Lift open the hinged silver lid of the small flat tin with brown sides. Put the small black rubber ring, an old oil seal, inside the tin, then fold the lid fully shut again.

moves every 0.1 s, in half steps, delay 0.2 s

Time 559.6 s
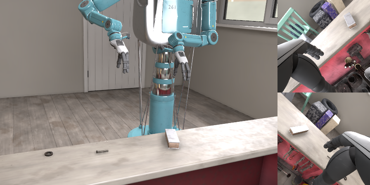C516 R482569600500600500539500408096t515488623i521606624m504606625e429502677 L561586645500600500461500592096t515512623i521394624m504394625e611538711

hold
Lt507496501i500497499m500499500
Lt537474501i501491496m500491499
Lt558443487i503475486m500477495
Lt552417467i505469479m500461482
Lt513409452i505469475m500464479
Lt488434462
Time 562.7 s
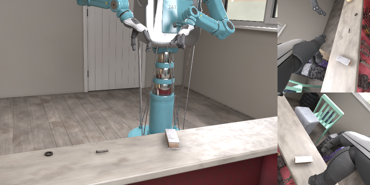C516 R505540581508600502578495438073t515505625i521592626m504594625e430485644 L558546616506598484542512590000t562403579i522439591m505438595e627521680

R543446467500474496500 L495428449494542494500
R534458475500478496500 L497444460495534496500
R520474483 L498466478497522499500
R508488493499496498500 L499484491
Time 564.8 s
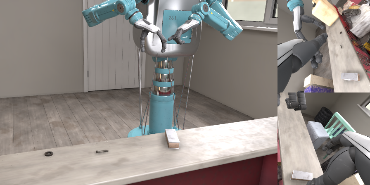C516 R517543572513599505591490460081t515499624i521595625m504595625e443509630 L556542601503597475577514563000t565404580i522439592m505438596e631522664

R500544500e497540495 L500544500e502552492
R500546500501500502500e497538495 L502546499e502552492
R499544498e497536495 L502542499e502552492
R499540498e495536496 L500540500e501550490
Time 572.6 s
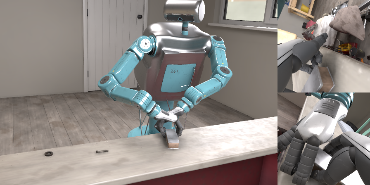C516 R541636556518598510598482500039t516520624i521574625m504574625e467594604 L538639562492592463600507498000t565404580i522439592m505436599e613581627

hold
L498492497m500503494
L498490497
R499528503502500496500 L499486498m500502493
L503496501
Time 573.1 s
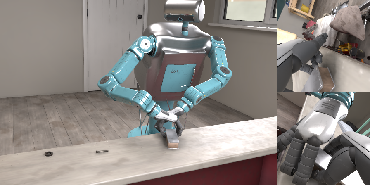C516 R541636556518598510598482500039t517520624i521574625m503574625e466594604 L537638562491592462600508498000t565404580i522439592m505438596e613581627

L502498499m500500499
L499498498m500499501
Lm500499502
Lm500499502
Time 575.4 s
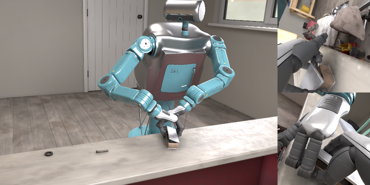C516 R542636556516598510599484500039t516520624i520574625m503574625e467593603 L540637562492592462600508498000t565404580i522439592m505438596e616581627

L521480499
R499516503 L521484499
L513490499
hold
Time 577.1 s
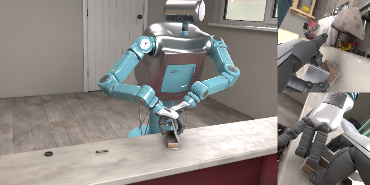C516 R542631556512599510599488500057t516510624i521583625m504582625e466591602 L545632562492592463600508498000t565404580i522439592m505438596e623579627

R533512501i500496500
R526530501i500497500
R513538499
R504538500 L504498500
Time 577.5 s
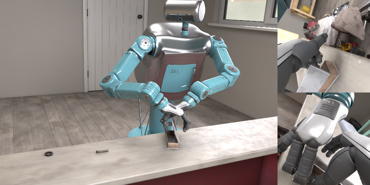C516 R547629556511599511599489500064t515507624i521588625m503586625e470592599 L545632562492592463600508498000t565404580i522439592m505437596e623579627

R501530502 L507496500
R498518501 L513494499m500501500
L518492499
R498516501 L521494499
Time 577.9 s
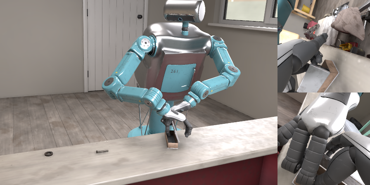C516 R550635556511599510599488500064t515507624i521586625m503586625e472594600 L545632562492592462600508498000t565404580i522439592m505437596e623579627

R498512501 L518496503
R498496501 L504500514
R497474502 L493502530e522496501
R496442500 L492500552
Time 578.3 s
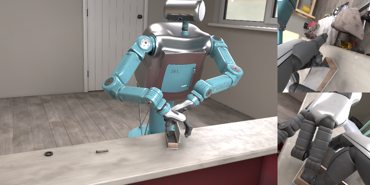C516 R549635556510599510599490500063t515508624i521586625m503586625e473594600 L549630563492592463600508498000t565404580i522439592m505438596e627579627

R492424502 L505498562
R478422502 L532500553
R465430505 L553502533
R464444503 L555500518
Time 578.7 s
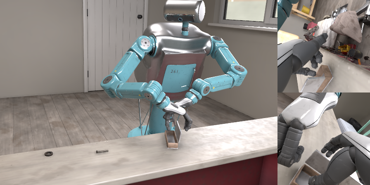C516 R548625556511599510599489500063t515508624i521586625m503586625e470591598 L549630572492592462600508498000t565404580i522439592m505438596e634579628

R472464503 L543500509
R482482501 L524500504
hold
hold
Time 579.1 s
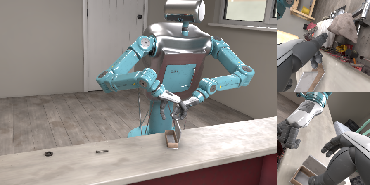C516 R542613557512599510599488500063t515507624i521586625m503586625e465586598 L559630577492592462600508498000t565404580i522439592m505438596e645580632

hold
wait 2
L500498500
hold
hold
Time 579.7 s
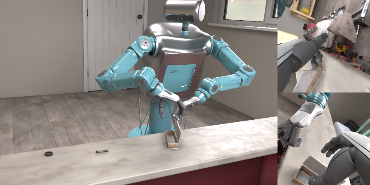C516 R541613557511599511599489500063t515507624i521586625m503586625e464585598 L560630577492592463600508498000t565404580i522439592m505438596e646580633

hold
Rt500499500i500501500m501499500
Rt500495501i498506501m501489498
Rt500488501i496513501m501468481
Rt500484499i495514499m501461463
Rt500485498i496513497m502470457
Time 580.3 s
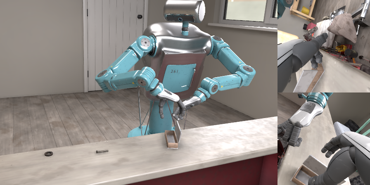C516 R541613557511599511599489500065t515505625i520590626m504580624e464585598 L560630577492592463600508498000t565404580i522439592m505438596e646579632

hold
Ri499506498m501497487
Rm500499494
Rm500500495
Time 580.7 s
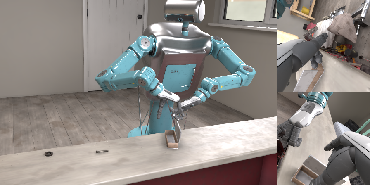C516 R541613557511599511599489500069t515488623i516601625m506544580e464585598 L560630577492592463600508498000t565404580i522439592m505438596e646579632

R488500496498504501500t500505502i499493501 L502500499
R466500486496512505500t500511501i499488501m500500498 L505500497
R438500475494522506500t500511501i500488501 L510500494
R415500468494532509500t500512500i500493499 L513500490
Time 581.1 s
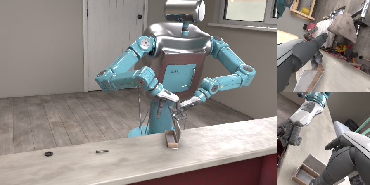C516 R539613556511599509599489498068t515489623i515600625m506544574e463585599 L560630577492592463600508498000t565404580i522439592m505438596e646579632

R403500463492536510500i500492491 L514500489
R399500461490538511500t500505499i500489485 L514500489
R401500460490538511500t500501497i501489483 L514500489
R401500460489538513500t500504494i501492489e453436534 L514500489500498500500
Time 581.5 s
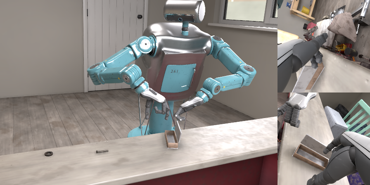C516 R522613549506600502597494476046t515504625i515586622m506544574e453578605 L563630575492592463600508498000t565404580i522439592m505438596e647579633

R401500460491536512500t501510486i501497495e458428530 L516500488
R399500461491536512500t501511484i501497499e466432528 L516500488
R401500460490538511500t500510487e474452527 L514500489
R402500459490538511500t500504502i501494499m500500499e485490525 L515498491
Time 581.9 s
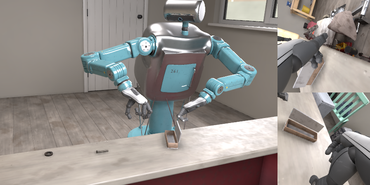C516 R500613541498600495587499451034t516511616i516576608m506544574e443566612 L566630573492592463600508499000t565404580i522439592m505438596e648579633

R402502461491536512500t499497502i499500500m500500501 L517500490
R401502460491538512500t500501498i499500500m500500501 L516500488
R401502460491538512500t500507494i501495498m500500499 L514500489
R401504460491538512500t500499497i500501500m500500499 L514500489
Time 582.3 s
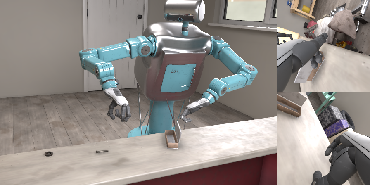C516 R480612532488599490571501430028t516516612i517573607m506544574e439562617 L569630570492592463600508499000t565404580i522439592m505438596e649578633

R401510460489538513500t501501498i500501500m500500499 L514500489
R401516460489538513500t500499499i499504501m500500501 L514500489
R402522459491538512500 L514500489
R401528457490536511500 L516500488
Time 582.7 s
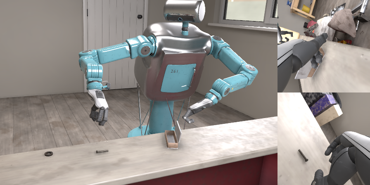C516 R459614523477597488550501413026t516518607i517573607m506544573e439563618 L572629568492592462600508498000t565404580i522439592m505438596e649578634

R399532456488536512500 L514500489
R398534459489538513500 L514500489
R401534457491538512500 L514500489
R403534456490538511500 L514500489
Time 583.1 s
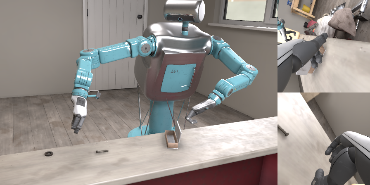C516 R437619515467594489525497403025t516519606i516574607m506544574e441562615 L575629566492592463600508499000t565404580i522439592m505438596e649578634

R415532460490534511500 L514500489
R435526470493526511500 L512500493e503492498
R460516480495516508500 L507498496
R484506489
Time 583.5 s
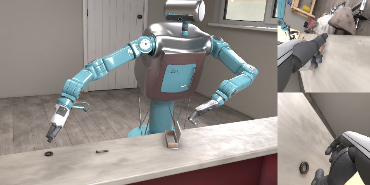C516 R418625507458591493500492400025t516519606i516574607m506544574e450573606 L578629564492592463600508499000t565404580i522439592m505438596e649578634

hold
L500500500
hold
R502502499500502500500
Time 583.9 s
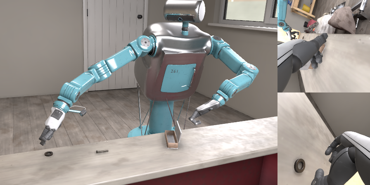C516 R414627505456590494496491401025t516519606i516574607m506544574e455575601 L579629563492592462600508499000t565404580i522439592m505438596e650577634

R500506500500506496500
R501510502498512489500
R500514504495520484500
R501516506493526481500
R500518507493528481500
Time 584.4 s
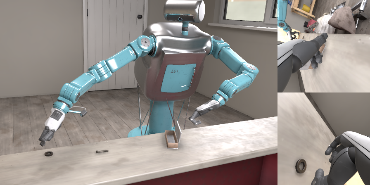C516 R414628505459591495491491401025t516519606i516574607m506544574e456575600 L578629563492592462600508499000t565404580i522439592m505438596e650577634

R501520506493528481500
R500520504492526479500
R501520506492526479500
R501526506494522483500
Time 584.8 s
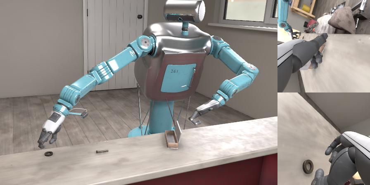C516 R415632507471596497471488405025t516519606i516574607m506544574e457577599 L579629563492592463600508499000t565404580i522439592m505438596e650577634

R500534504497518488500
R501530502498510492500
R500524500
R498516501
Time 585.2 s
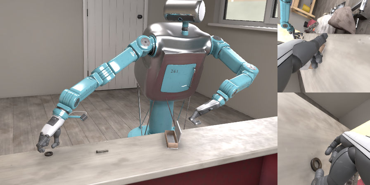C516 R416637508483598497455489412025t516519606i516574607m506544574e460578597 L579629563492592462600508499000t565404580i522439592m505438596e650577634

R500514500
hold
hold
hold
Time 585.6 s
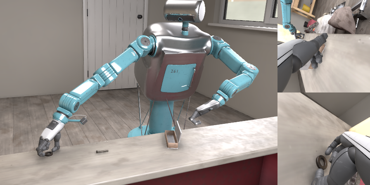C516 R416641508484599496453489412025t516519606i516574607m506544574e462578595 L579629563492592462600508499000t565404580i522439592m505438596e650577634

Rt501499501
hold
Rt501504500i500495500
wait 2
Ri501495501
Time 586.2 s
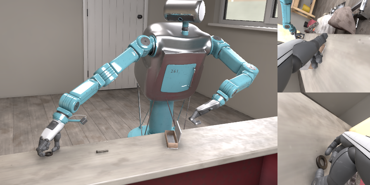C516 R416641508484599496453489412023t516520606i517572607m506544574e463578595 L579629563492592462600508499000t565404580i522439592m505438596e650577634

Rt501502501
Rt501500501i501495500
Rt500496501i500495500
Rt501500500i500499499
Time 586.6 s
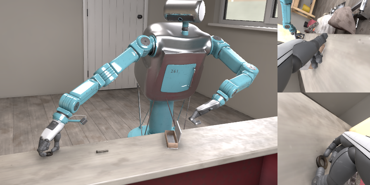C516 R416641508484599496453489412018t516523606i518567608m506544574e463578595 L579629563492592462600508499000t565404580i522439592m505438596e650577634

Rt501502500i500498499m500500498
Rt501504500m500500497
Ri500497499
Rt500503500m500500497
Ri501496499m500500497
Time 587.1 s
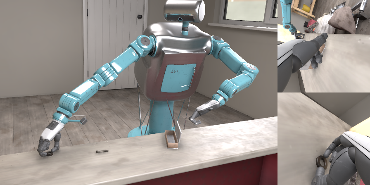C516 R416641508484599496453489412016t517523606i517566608m506544573e463578595 L579629563492592462600508499000t565404580i522439592m505438596e650577634

Rm500500497
Rm500500497
hold
R500498500m500500497
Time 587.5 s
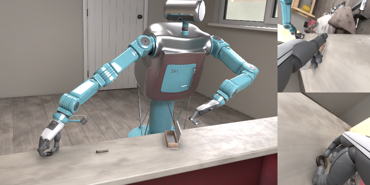C516 R416641508484599496453489412014t517525606i518566608m506544569e463578595 L579629563492592462600508499000t565404580i522439592m505438596e650577634

R503486501
R515468505t500503499i501495498m500501498
R533452512500498500500
R556440522502494499500
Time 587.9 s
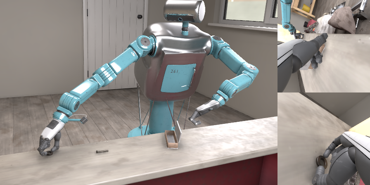C516 R416639508484599496453489412014t517525606i518565608m506544566e461578596 L578629563492592463600508499000t565404580i522439592m505438596e650577634

R576438529502492496500
R592454535502488496500
R603478538503484493500e462480544
R607494541503482493500
